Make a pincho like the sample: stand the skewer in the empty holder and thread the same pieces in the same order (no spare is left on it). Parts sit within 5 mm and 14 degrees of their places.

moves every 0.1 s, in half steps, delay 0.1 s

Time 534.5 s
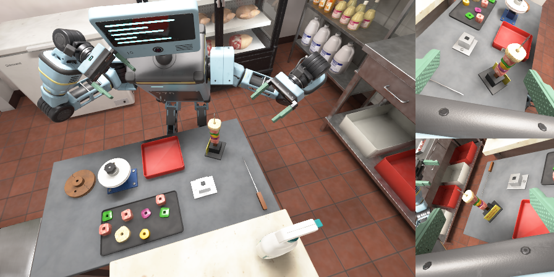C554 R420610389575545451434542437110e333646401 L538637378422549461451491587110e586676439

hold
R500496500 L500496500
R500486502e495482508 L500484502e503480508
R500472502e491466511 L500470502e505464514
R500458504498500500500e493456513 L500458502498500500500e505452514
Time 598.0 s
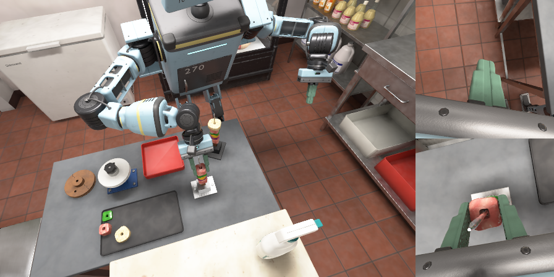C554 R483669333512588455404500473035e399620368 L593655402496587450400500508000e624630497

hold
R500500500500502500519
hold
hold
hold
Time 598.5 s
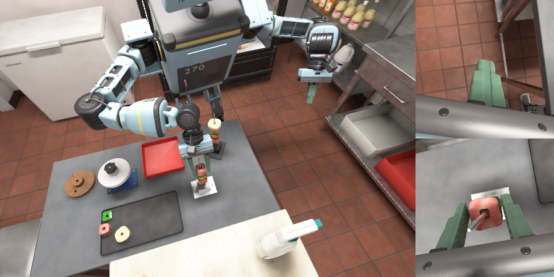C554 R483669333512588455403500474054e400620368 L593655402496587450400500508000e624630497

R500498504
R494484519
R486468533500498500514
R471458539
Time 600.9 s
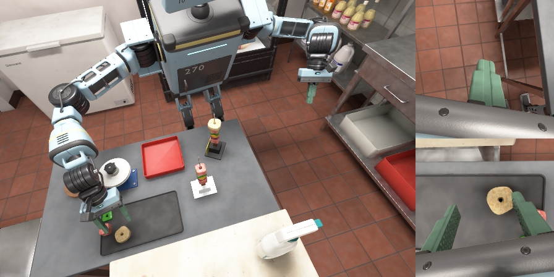C554 R408687291522588459412500452068e371627384 L593655402496587450400500508000e624630497

R492548489
R498526499
hold
hold
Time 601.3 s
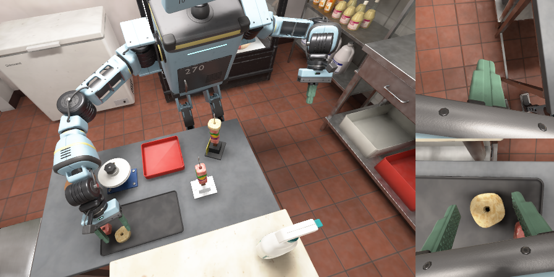C554 R406696288523588459412501452068e373630383 L593655402496587450400500508000e624630497

hold
R503524499497490501500
R505546498497480501500
R505550498500480500500
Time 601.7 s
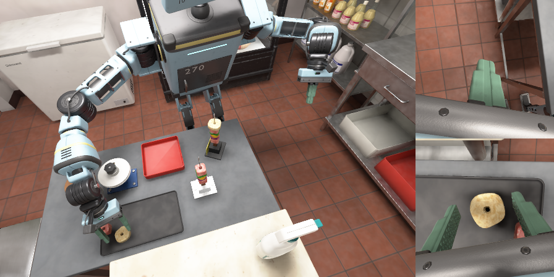C554 R406700288524588460415500448068e374632382 L593655402496587450400500508000e624630497

R504536497500484500500
R502520501
hold
hold
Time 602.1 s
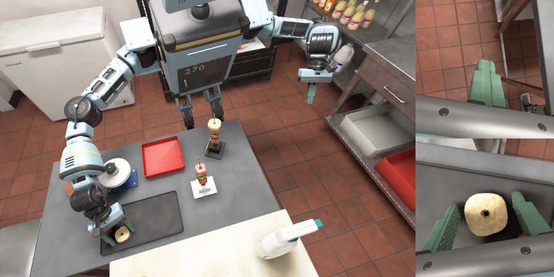C554 R407706288528588462420500440068e377635381 L593655402496587450400500508000e624630497

hold
R500500500500500500481
hold
hold
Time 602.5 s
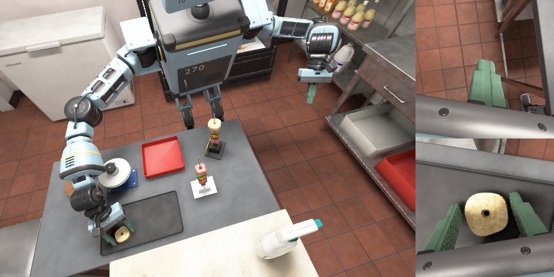C554 R407706288528588462420500440052e377635381 L593655402496587450400500508000e624630497

hold
hold
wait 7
R498474499
R500446500
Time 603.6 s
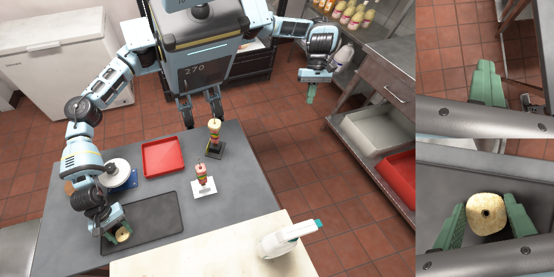C554 R407706288528588462420500440049e376634381 L593655402496587450400500508000e624631497

R509420505500502500500
R521412516500504500500
R541418532500506500500
R559430547500510500500e471460518
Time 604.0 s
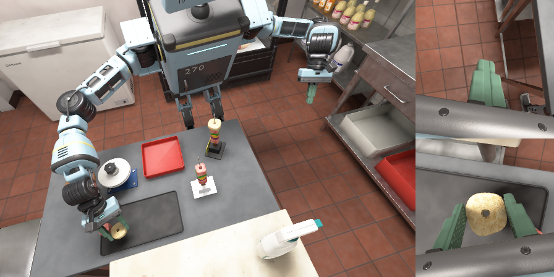C554 R410688290527588461419499442049e370627384 L593655402496587450400500508000e624630497

R568436554500512500500e478466515
R570438555503514499500
R570438555503514499500
R569438553500512500500
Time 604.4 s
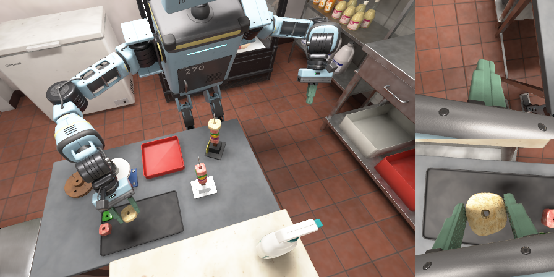C554 R425674302524588459414500450049e367621387 L593655402496587450400500508000e624631497

R569440553500512500500
R569440553501512498500
R571438554503512499500
R568438554502514501500
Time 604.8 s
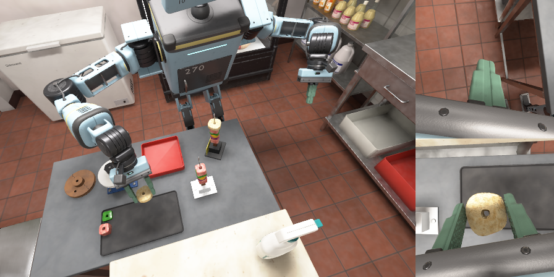C554 R440661314520588457409500458049e370617384 L593655402496587450400500508000e624631497

R568438554500514500500e535472474
R569440553500512500500e538468473
R569440553500512500500
R564446550502512501500
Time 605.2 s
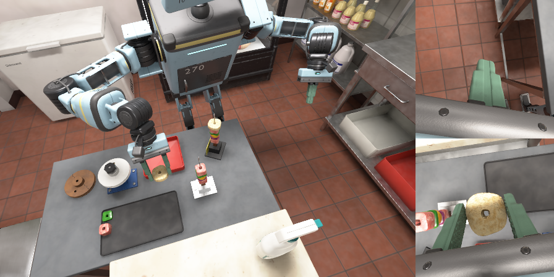C554 R455647325516588455406500467049e378611378 L593655402496587450400500508000e624630497

R551454540502510501500
R535468527500506500500
R517484514
hold
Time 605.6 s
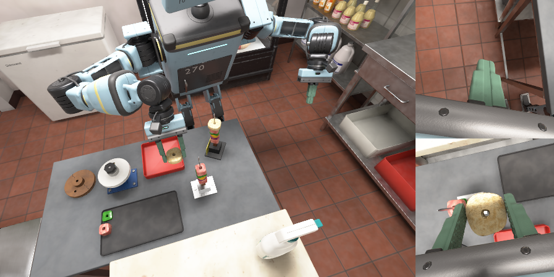C554 R465638333513588454404500473049e385607375 L593655402496587450400500508000e624630497

hold
hold
R519502499
R541504500501502498500
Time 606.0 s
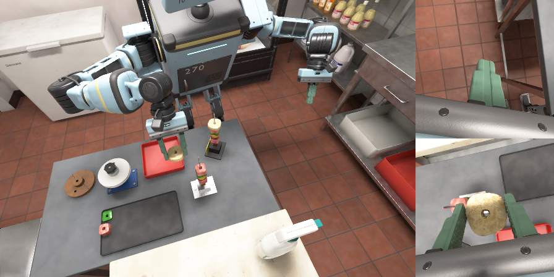C554 R466638333513588454404500473049e386607374 L593655402496587450400500508000e624630497

R562508500
R570508498
R558506498e551490483
R541506500
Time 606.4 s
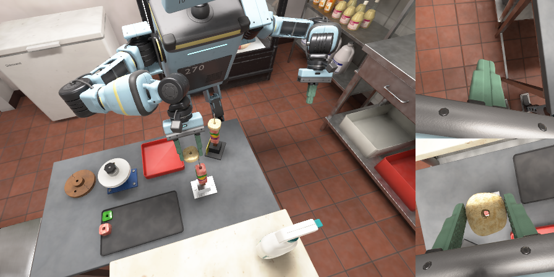C554 R480640333513588455404500474049e398606369 L593655402496587450400500508000e624630497

R520506502500500500500
R506510501
R500514500
R500516500
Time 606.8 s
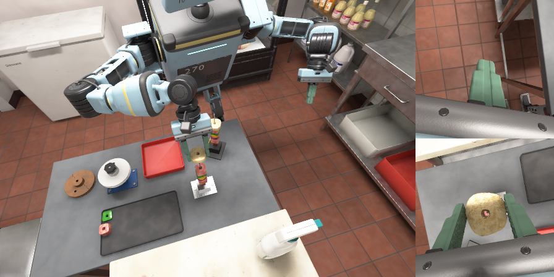C554 R482642333513588455403500474049e401607369 L593655402496587450400500508000e624630497

R498518499
R500524500
R500538500
R500552500
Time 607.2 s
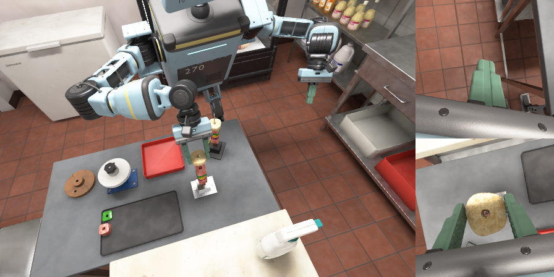C554 R482648333513588455404500474049e400609368 L593655402496587450400500508000e624630497

R500558500
R499554502
R499540502
R500524500
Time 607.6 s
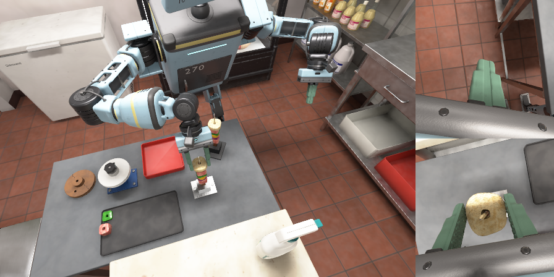C554 R482659333512588455403500474049e399615368 L593655402496587450400500508000e624630497

R500516500
R500514500
hold
hold
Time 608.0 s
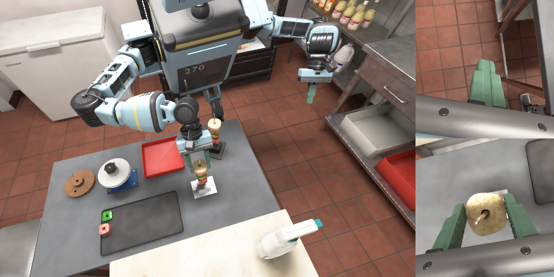C554 R482662333512588455403500474049e399616368 L593655402496587450400500508000e624630497

hold
R500500500500500500521
hold
hold
hold
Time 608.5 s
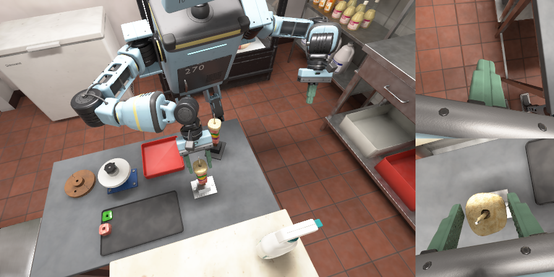C554 R482662333512588455403500474070e399616368 L593655402496587450400500508000e624630497

hold
hold
R499492511
R492480530
R480468544500498500500e474480509
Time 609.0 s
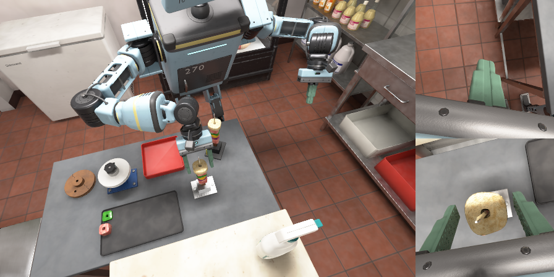C554 R482661335513588455404500474070e398616368 L593655402496587450400500508000e624630497

R466462552500494500500e462476515
R446466543500488500500e440484526
R425480520500480500500e410494541
R409494502500472500500
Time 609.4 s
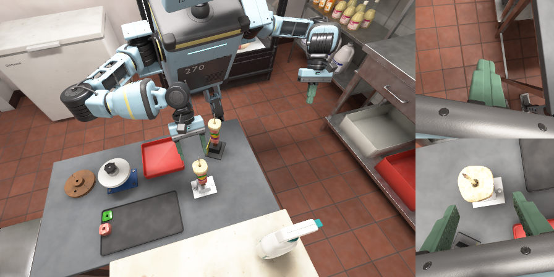C554 R473653344516588455406500467070e385612374 L593655402496587450400500508000e624630497

R404498492498470499500
R403500489499470497500
R404502487498468499500
R404502487498468499500
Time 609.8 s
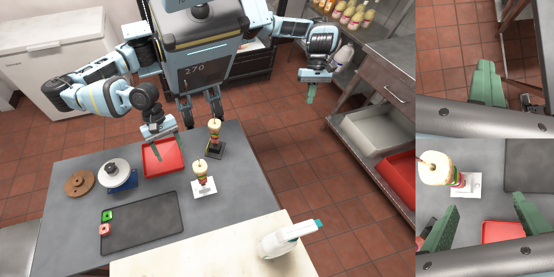C554 R452653343526587459415501447070e363615391 L593655402496587450400500508000e624630497

R406500488498470499500
R419500489498474499500
R440500492498480499500
R466500495500488500500
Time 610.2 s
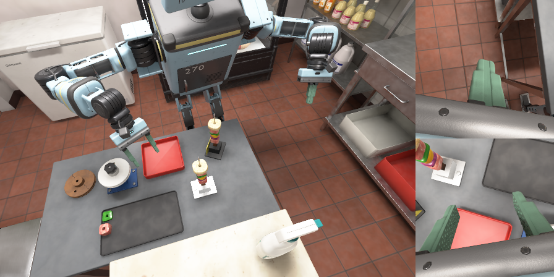C554 R433653340535587464428500431070e352616405 L593655402496587450400500508000e624630497

R485500498
hold
hold
hold
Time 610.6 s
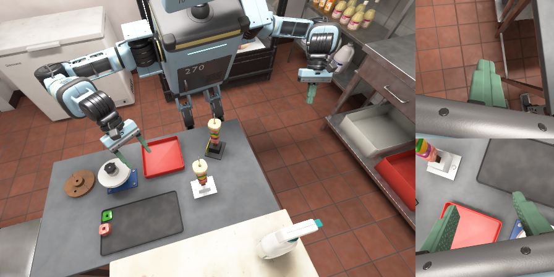C554 R430653340536587466430501428070e351616407 L593655402496587450400500508000e624630497

hold
hold
hold
hold
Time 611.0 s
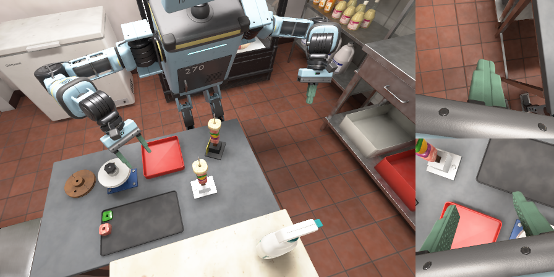C554 R430653340536587466430501428070e351616407 L593655402496587450400500508000e624630497

hold
hold
hold
hold
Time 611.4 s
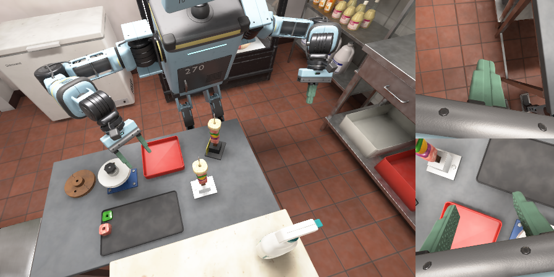C554 R430653340536587466430500428070e351616407 L593655402496587450400500508000e624630497

done
